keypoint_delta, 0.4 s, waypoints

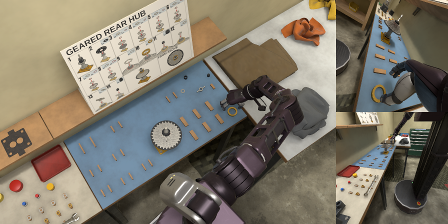R 265 1396 629, -1 100 0, -100 -1 -1, 51, tips 12 7 105, 20 71 105, 5 71 105, -8 34 56, -18 33 50. Base. Camera 2256, -1 92 40, 100 1 0

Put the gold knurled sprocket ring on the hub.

R511517504501500503501501500t500500500i500500500m500500500r500500500l501500500 B500500500
